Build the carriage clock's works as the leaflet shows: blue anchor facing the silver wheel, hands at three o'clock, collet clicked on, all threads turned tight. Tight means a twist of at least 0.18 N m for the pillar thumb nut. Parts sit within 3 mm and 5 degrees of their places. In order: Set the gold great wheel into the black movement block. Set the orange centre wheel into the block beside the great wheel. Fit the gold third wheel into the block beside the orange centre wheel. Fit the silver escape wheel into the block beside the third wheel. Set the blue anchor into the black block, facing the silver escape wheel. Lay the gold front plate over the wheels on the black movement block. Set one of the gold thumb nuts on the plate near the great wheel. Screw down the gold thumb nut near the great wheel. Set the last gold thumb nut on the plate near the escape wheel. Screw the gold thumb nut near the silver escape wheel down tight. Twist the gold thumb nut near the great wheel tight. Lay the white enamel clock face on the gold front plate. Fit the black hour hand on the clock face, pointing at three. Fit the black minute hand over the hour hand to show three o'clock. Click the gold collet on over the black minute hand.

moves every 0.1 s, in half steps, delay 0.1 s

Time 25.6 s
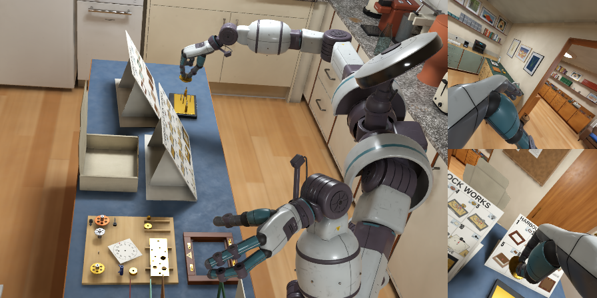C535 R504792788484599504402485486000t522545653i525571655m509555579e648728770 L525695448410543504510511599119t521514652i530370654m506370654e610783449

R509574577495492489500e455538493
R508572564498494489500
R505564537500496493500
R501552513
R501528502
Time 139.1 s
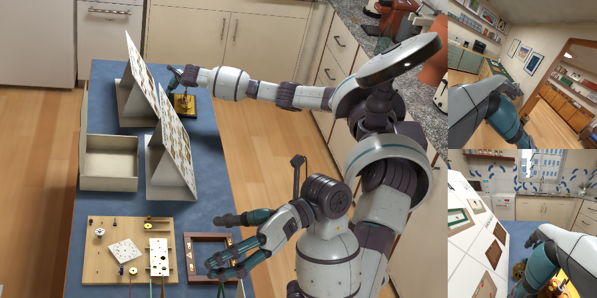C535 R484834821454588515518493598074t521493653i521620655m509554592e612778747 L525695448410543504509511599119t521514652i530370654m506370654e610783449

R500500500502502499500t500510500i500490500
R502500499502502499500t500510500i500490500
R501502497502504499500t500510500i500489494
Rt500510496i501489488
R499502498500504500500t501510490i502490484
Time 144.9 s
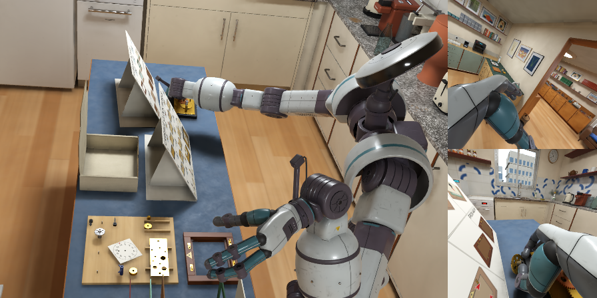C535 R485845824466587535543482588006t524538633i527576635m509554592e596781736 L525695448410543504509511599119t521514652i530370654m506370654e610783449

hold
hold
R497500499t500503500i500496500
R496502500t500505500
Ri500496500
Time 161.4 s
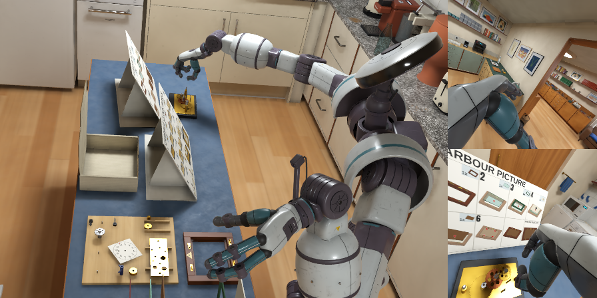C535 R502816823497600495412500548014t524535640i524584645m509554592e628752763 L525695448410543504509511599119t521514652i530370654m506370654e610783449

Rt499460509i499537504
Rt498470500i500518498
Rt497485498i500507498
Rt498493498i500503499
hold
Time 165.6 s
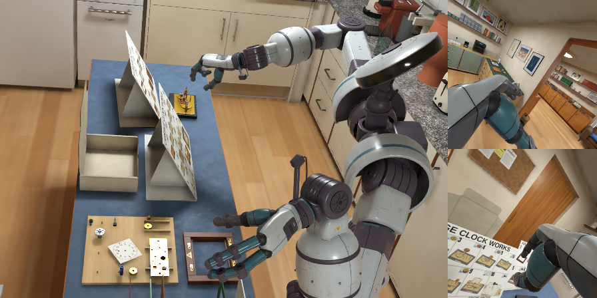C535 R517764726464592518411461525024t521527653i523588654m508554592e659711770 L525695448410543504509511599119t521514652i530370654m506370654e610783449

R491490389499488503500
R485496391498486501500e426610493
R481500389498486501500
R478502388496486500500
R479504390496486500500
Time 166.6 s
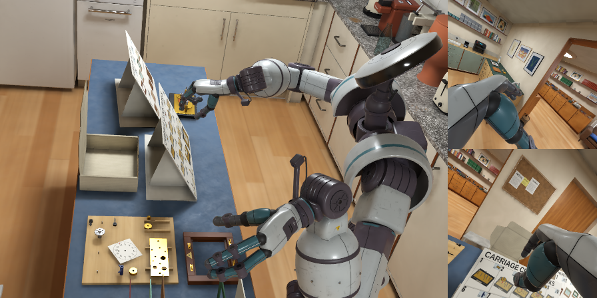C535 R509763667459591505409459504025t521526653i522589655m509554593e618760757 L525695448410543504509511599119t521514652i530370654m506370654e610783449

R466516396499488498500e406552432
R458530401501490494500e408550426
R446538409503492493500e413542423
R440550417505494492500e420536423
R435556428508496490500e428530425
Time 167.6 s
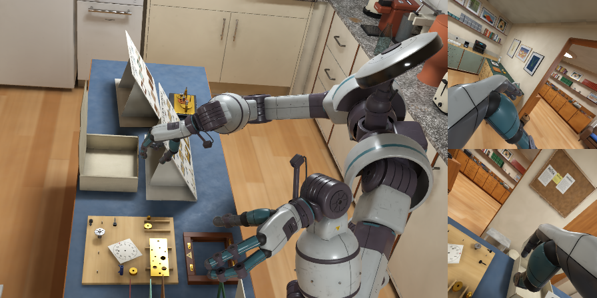C535 R481786624474596510404474491025t521526653i522589655m509554593e575780718 L525695448410543504509511599119t521514652i530370654m506370654e610783449

R428566439508498490500
R430566438508498490500
R428564439508498490500e453498419
R427564438510498489500e453492416
R427566438509500487500e454492410
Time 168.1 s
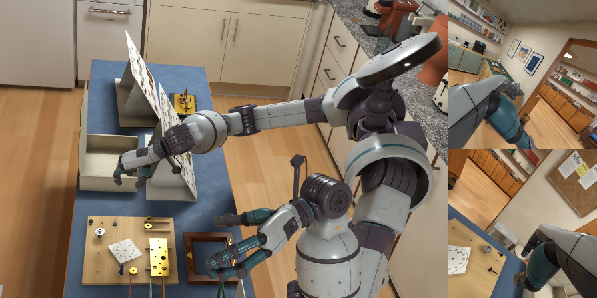C535 R463803607484597518402486488025t521526653i522589655m509554593e562782696 L525695448410543504509511599119t521514652i530370654m506370654e610783449

R428568437507500488500e458492406
R431566440508498490500
R435562447507498493500
R460558467504498495500
R482552487502500499500
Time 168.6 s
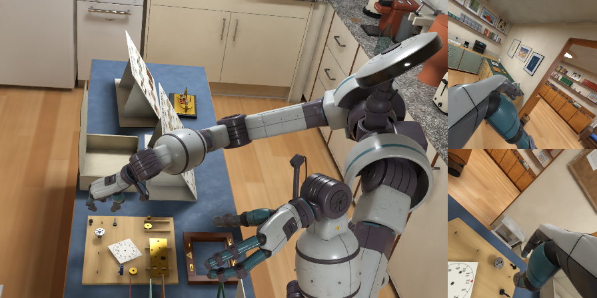C535 R446819591495597526401498486025t521526653i522589655m509554593e551778671 L525695448410543504509511599119t521514652i530370654m506370654e610783449

R494530502
R498512504
hold
hold
hold
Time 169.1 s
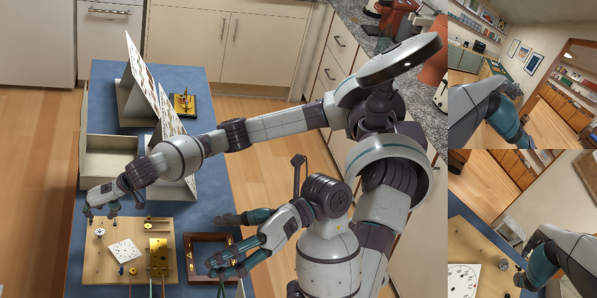C535 R445825591494596526401498486025t521526653i522589655m509554593e551780667 L525695448410543504509511599119t521514652i530370654m506370654e610783449

hold
R500522488
R501544476
R502556473
R498548482e505512485
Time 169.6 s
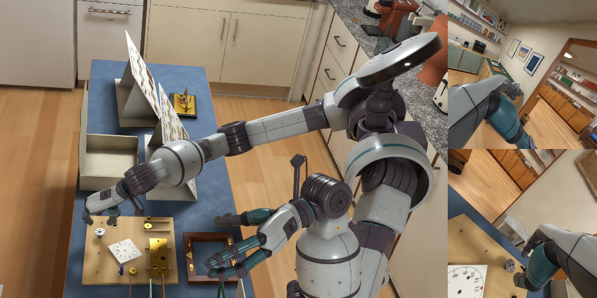C535 R445831587495597526401498486025t521526653i522589655m509554593e552781664 L525695448410543504509511599119t521514652i530370654m506370654e610783449

R498540494e504508495
R500532500e506508498
R500516500
hold
R502502499
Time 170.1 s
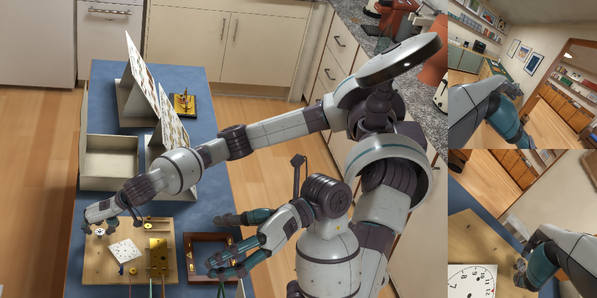C535 R445838586494596526401498486025t521526653i522589655m509554593e553784661 L525695448410543504509511599119t521514652i530370654m506370654e610783449

hold
Rt500502500i500499500
Rt500505500i500496500
Rt500505500
Rt500505500i500496500
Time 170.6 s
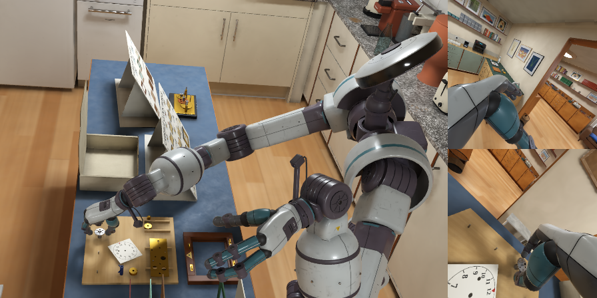C535 R445839586494596526401498486021t522529653i523587655m509554593e553784661 L525695448410543504509511599119t521514652i530370654m506370654e610783449

Rt500504500i501496500
Rt500504500i501496500
Rt500499500i501496500
Rt500500499i499500500
Rt500504499i500497499m500500499
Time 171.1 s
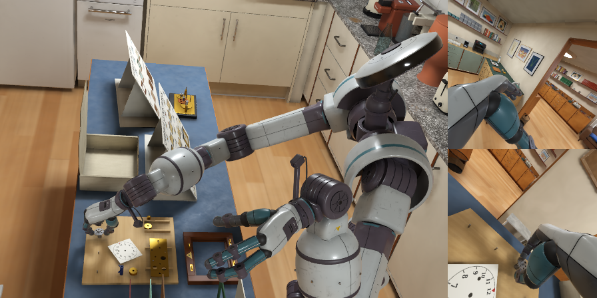C535 R445839586494596526401498486015t522532653i523582655m509554593e553784661 L525695448410543504509511599119t521514652i530370654m506370654e610783449

Rt500507499i500496499m500499496
hold
Ri500495499m500500496
Ri501494499m500500496
Rm500500496
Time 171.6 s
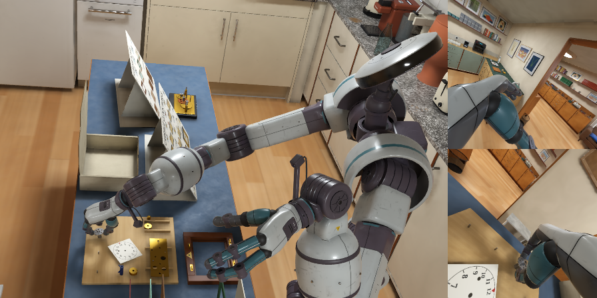C535 R445839586494596526401498486012t522535653i523582655m509554588e553784661 L525695448410543504509511599119t521514652i530370654m506370654e610783449

Rm500500496
R500498500
R500490500m500501497
R502480499
R502464499
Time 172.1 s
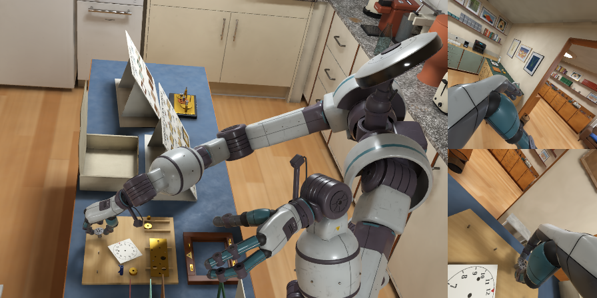C535 R445837586494596526401498486013t522535653i523581655m509554582e552783662 L525695448410543504509511599119t521514652i530370654m506370654e610783449

R506450498
R527442494t500504499m500501499
R550448489
R558466487e508504523
R549480488
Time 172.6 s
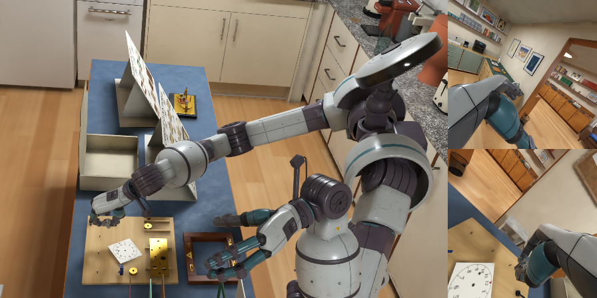C535 R452825584494597525401497486009t522538652i524579654m509555581e552782665 L525695448410543504510511599119t521514652i530370654m506370654e610783449

R531492492i500497500
hold
Ri500496499
Rt500504500i500495499
Ri501495499
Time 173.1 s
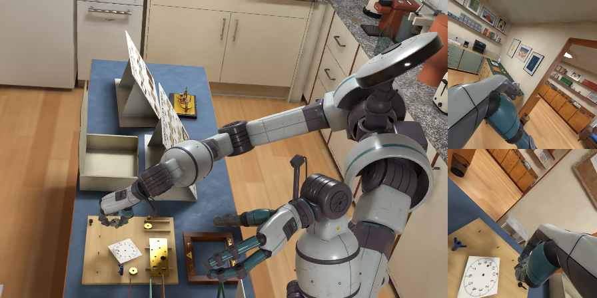C535 R457824583494596526401498486009t522538652i523578654m509555581e553783667 L525695448410543504509511599119t521514652i530370654m506370654e610783449

R503500501499498503500
R504500500499496506500t501505499i501495499
R508502502497494509500t500505499
R511500502494492516500
R515502505492488522500
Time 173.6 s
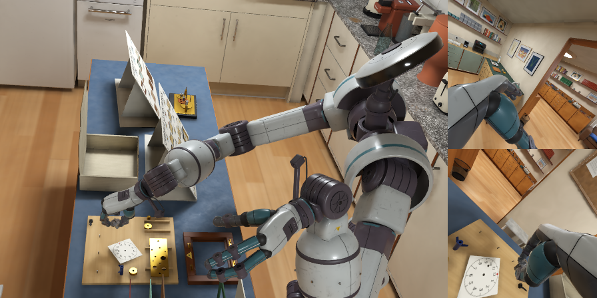C535 R458824583488596524402492483008t522538653i524578655m509555581e555785670 L525695448410543504509511599119t521514652i530370654m506370654e610783449

R517502504493486526500
R519506504493486526500
R521506503491484527500
R519506504491484527500e537522554
R518504505493486526500e536520548
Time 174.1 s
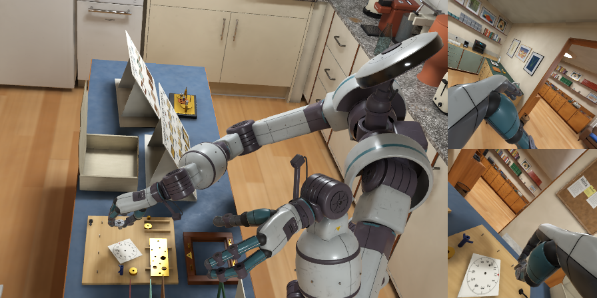C535 R462824584464592514409469472008t521538653i524578655m509555581e563791682 L525695448410543504510511599119t521514652i530370654m506370654e610783449

R517504504493488523500e532518539
R514504500494488520500
R508504502495492515500
R506502501498496508500
R503502501499498503500
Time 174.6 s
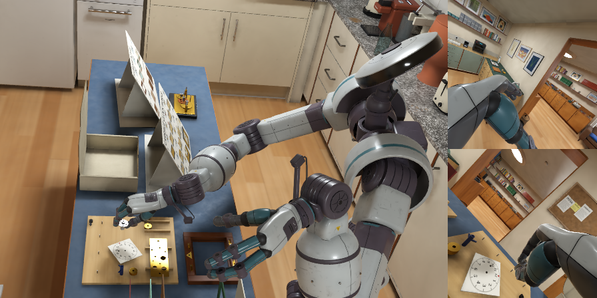C535 R465825584448585505419452466008t521538653i524578655m509555581e571796692 L525695448410543504509511599119t521514652i530370654m506370654e610783449

hold
hold
hold
R500470500498500501500
R498438501
R499408503e474464512
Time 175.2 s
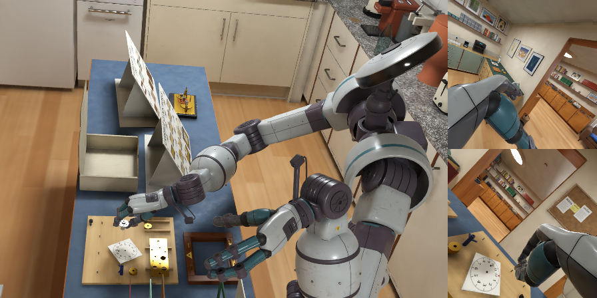C535 R465821584447585504420451466008t521538653i524578655m509555581e570795693 L525695448410543504509511599119t521514652i530370654m506370654e610783449

R503398508e469456515
R506394527499504498500e478454528
R510404553496506498500e492458543
R514420577495508496500
R516436592494508494500
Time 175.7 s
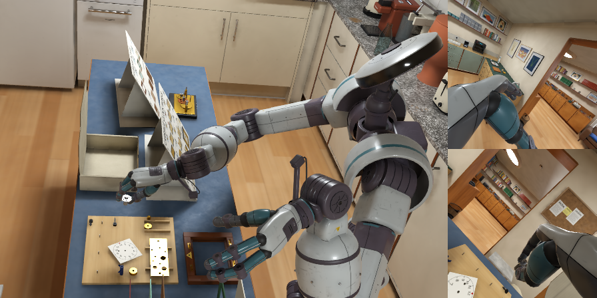C535 R466798590447585504419451468008t521538653i524578655m509555581e566786699 L525695448410543504509511599119t521514652i530370654m506370654e610783449

R517444601492510495500e528472573
R517444601492510495500e531468575
R517446601492510495500e534466571
R519444600495510496500e535464570
R519446600495510496500e536464567
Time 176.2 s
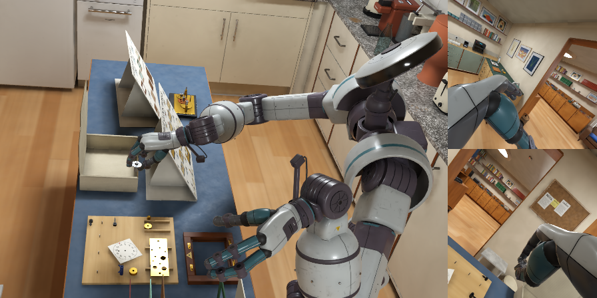C535 R470781617451587503414452479008t521538653i524578655m509555581e575776721 L525695448410543504510511599119t521514652i530370654m506370654e610783449

R517444601492510495500e538462566
R517444601492512495500t501505499i500494498e541460564
R517444601494512494500e544458562
R518450602495510496500e548458560
R519458604495510496500e553460561
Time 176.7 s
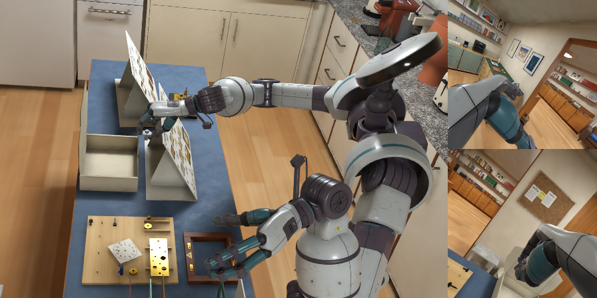C535 R474768641454589502412454489008t521538653i523578654m509555581e584768735 L525695448410543504510511599119t521514652i530370654m506370654e610783449

R520466606496512498500e557464559
R519468607497514499500e561462554
R521480607499514498500e564464552
R521484610502514499500e567464549
R522492612503516498500e570464546
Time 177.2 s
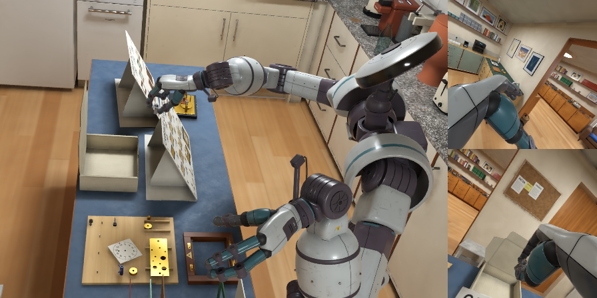C535 R480759671456590505410456501008t522538653i523578654m509555581e603757753 L525695448410543504510511599119t521514652i530370654m506370654e610783449

R521490610502516499500e572462542
R521492610502516499500e573460539
R521494610502516499500
R521492610503516501500
R521492610503514501500
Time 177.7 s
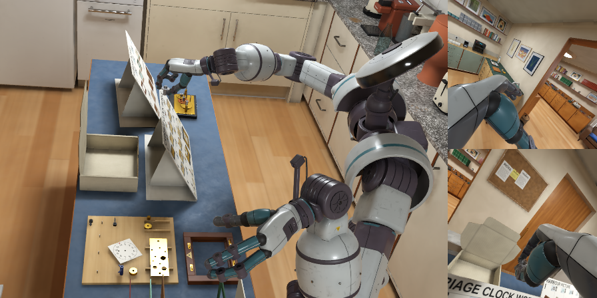C535 R485758698458590512411456512008t522538653i523578654m509555581e618749761 L525695448410543504510511599119t521514652i530370654m506370654e610783449

R521494610503514501500
R522492612502516499500
R521492610502516499500
R519494611503516501500
R521502610503514501500
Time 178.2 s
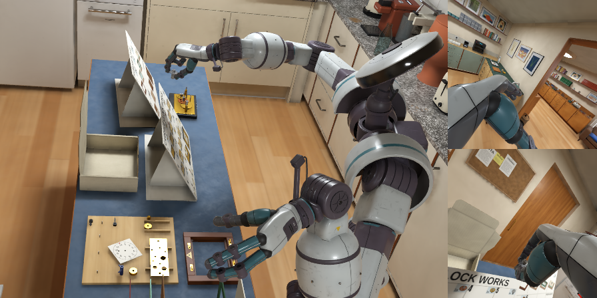C535 R490756727460590519413456523008t522538653i523578654m509555581e635738767 L525695448410543504510511599119t521514652i530370654m506370654e610783449

R521510610503514501500
R520524606504514500500
R518538602504514500500
R518552598504512500500
R517560594506510498500
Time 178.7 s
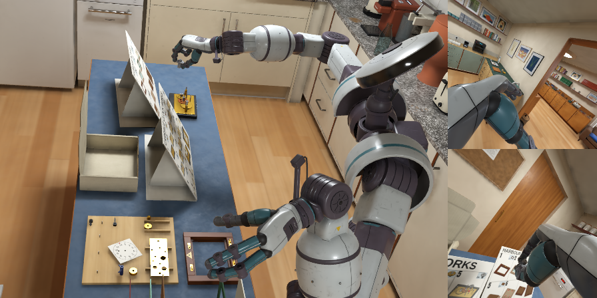C535 R495760755462589526417455533008t522538653i523578654m509555581e647728770 L525695448410543504510511599119t521514652i530370654m506370654e610783449

R517566589506510498500
R517568586506510498500
R517570586507510500500
R516570587507508500500
R516570587504508500500
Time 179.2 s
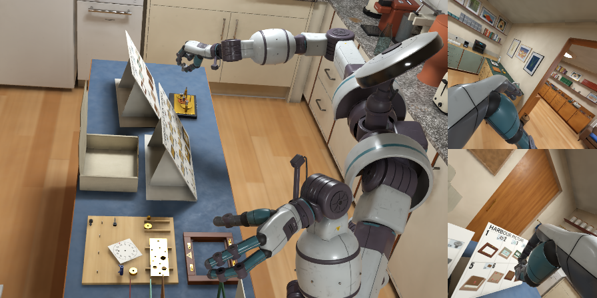C535 R499777780466588534419454538008t522538653i523578654m509555581e652724770 L525695448410543504510511599119t521514652i530370654m506370654e610783449

R516570587504510500500
R516570587507510500500
R516570587507510500500
R516570587506510498500
R516568585506510498500e485524498
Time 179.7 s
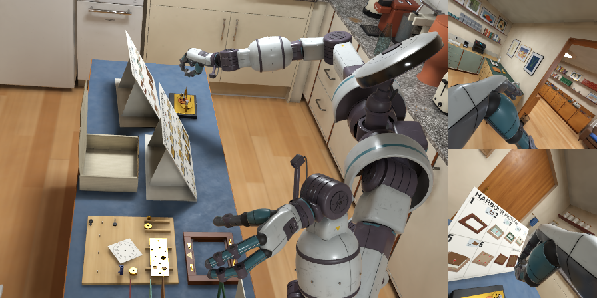C535 R503797805470586541423453542008t522538653i523578654m509555581e651730770 L525695448410543504510511599119t521514652i530370654m506370654e610783449

R515572578507508500500e483532496
R512568566506506501500e481536496
R508564538
R501552513
R502532499502502499500
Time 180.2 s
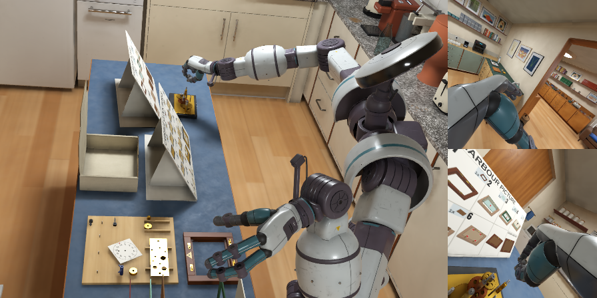C535 R506813821472585545425452545008t522538653i523578654m509555581e647736769 L525695448410543504510511599119t521514652i530370654m506370654e610783449

hold
hold
hold
hold
R498500501e502508499
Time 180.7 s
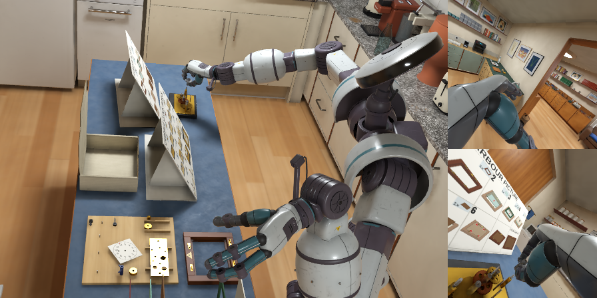C535 R506817821473585546425452545008t522538653i523578654m509555581e646739768 L525695448410543504509511599119t521514652i530370654m506370654e610783449

R497500499e503518498
Re509524496
Re511528495
Re508530495
Re512532492
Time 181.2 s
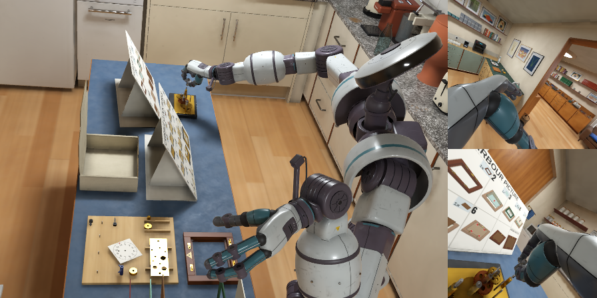C535 R506818821473585546425452545008t522538653i523578654m509555581e648743768 L525695448410543504509511599119t521514652i530370654m506370654e610783449

Re511538491
Re512542490
Re511546488
Re512552485
Re510556482
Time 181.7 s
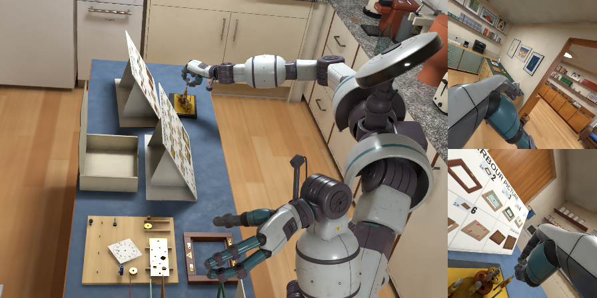C535 R506818821473585546425452545008t522538653i523578654m509555581e651756765 L525695448410543504510511599119t521514652i530370654m506370654e610783449

Re508560478
R500500500501500502500e505564475
Re503568472
Re499570469
Re496570467
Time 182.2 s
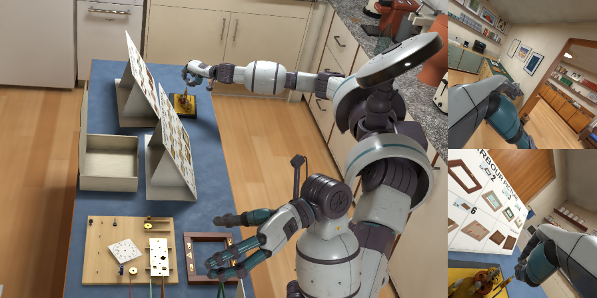C535 R506817821473585546425451545008t522538653i523578654m509555581e653772758 L525695448410543504510511599119t521514652i530370654m506370654e610783449

Re492570462
Re489570460
Re484568456
Re480568454
Re476566451
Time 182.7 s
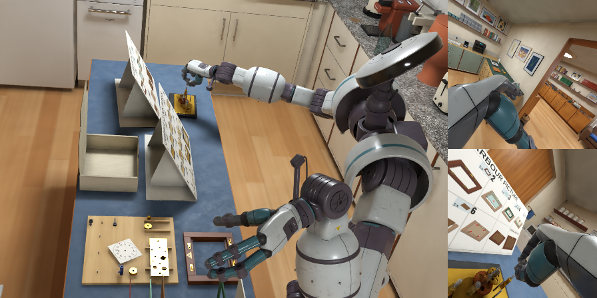C535 R506818821473585546425452545008t522538653i523578654m509555581e651786750 L525696448410543504510511599119t521514652i530370654m506370654e610783449

Re472564449
R500502500e467562448
Re464558447
Re460554445
Re454550444
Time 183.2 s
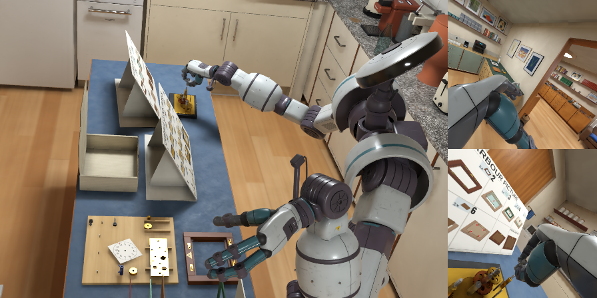C535 R506817821472585546425451545008t522538653i523578654m509555581e643801738 L525695448410543504509511599119t521514652i530370654m506370654e610783449

R500498500e451546441
Re451540446
Re467524464
hold
hold
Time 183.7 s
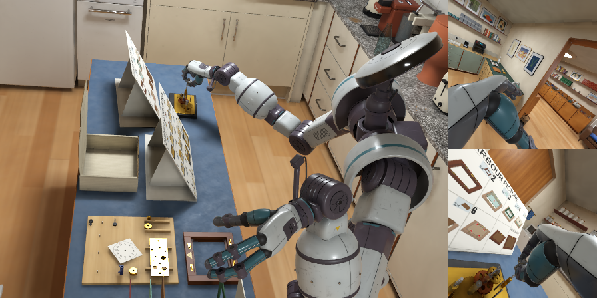C535 R506817821472584546425451544008t522538653i523578654m509555581e633812725 L525695448410543504509511599119t521514652i530370654m506370654e610783449

hold
hold
R500500500500494500500
R501502502500488500500
R502506503500478500500
